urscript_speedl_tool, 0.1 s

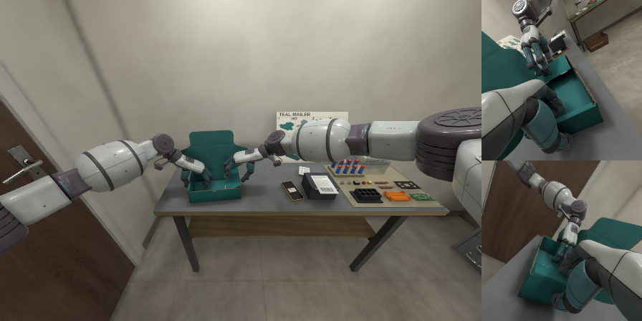R -20 489 583, -31 95 2, -95 -31 10, 50, tips 21 23 153, 30 93 155, 6 94 155. L -209 537 572, -2 100 -1, -97 -2 -23, 50, tips 22 -23 153, 30 -94 155, 6 -93 154. Base. Head 0 34. Camera 560, 0 56 83, 100 0 0

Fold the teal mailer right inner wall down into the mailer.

speedl(in_tool([-0.003, 0.004, 0.043, 0.63, -0.04, 0.00]), a=5) # right
rq_move(148) # right
set_thumb([0.000, 0.000, 0.000]) # right
set_index([0.000, 0.000, 0.000]) # right
set_middle([0.000, 0.000, 0.000]) # right
speedl(in_tool([0.000, 0.000, 0.000, 0.00, 0.00, 0.00]), a=5) # left
rq_move(148) # left
set_thumb([0.000, 0.000, 0.000]) # left
set_index([0.000, 0.000, 0.000]) # left
set_middle([0.000, 0.000, 0.000]) # left
set_base([0.000, 0.000, 0.00])
set_head([0.00, 0.00])
